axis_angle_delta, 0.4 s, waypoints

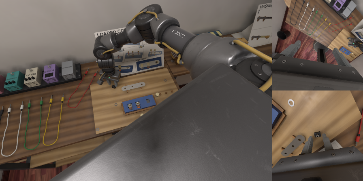R 550 -178 58, 0 -1 -100, 77 64 0, 33. L 577 261 500, 0 0 -100, 0 -100 0, 110. Head -36 60. Camera 104 -39 748, 40 -29 -87, -58 -81 0

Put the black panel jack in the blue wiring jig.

right position: 0.0 -0.1 -2.1; rotation: 0.00 0.03 -1.00 1.3
left position: 0.0 0.0 0.0
